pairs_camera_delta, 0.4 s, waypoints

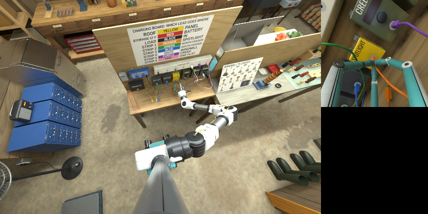R 177 -268 1159, -24 -84 49, 4 50 87, 2, tips 0 -7 197, 7 3 197, -6 4 197. Base. Camera 1048, -1 -38 -93

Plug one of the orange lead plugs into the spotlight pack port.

position x=+0 y=-3 z=-1 rotation rx=+0.1 ry=-0.1 rz=+0.1 grip=-2 thumb thumb_x=+0 thumb_y=+8 thumb_z=-3 index index_x=-14 index_y=-7 index_z=-6 middle middle_x=+14 middle_y=-8 middle_z=-5 | base forward=+0 left=+0 turn_left=+0.0
